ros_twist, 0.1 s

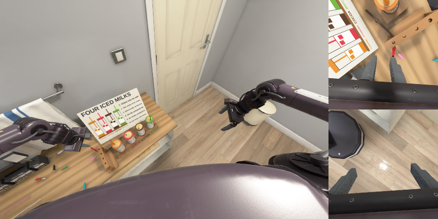R 386 -418 251, 9 25 -96, 94 -34 0, 110. L 407 378 209, 16 -4 -99, -97 18 -17, 26. Base. Camera 125 -13 830, 57 -10 -82, -18 -98 0

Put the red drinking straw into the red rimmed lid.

right_twist: {linear: {x: 0.000, y: 0.000, z: 0.000}, angular: {x: 0.00, y: 0.00, z: 0.00}}
right_gripper: {position: 0.110}
left_twist: {linear: {x: -0.006, y: 0.015, z: -0.012}, angular: {x: 0.00, y: 0.00, z: 0.00}}
left_gripper: {position: 0.026}
cmd_vel: {linear: {x: 0.000, y: 0.000}, angular: {z: 0.00}}
